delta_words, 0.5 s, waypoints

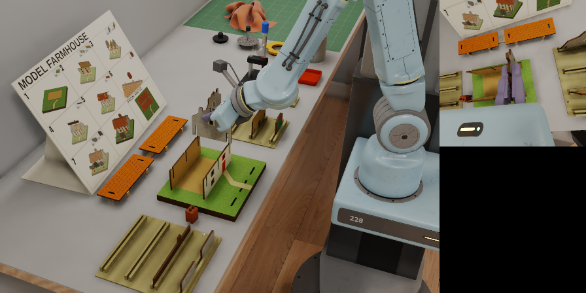R -25 697 1093, -75 58 32, 39 0 92, 3. Base. Camera 838, 0 58 81, 100 0 0

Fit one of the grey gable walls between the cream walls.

R right 1 down 7 near 2 tipaway 0 close 3 B501500500
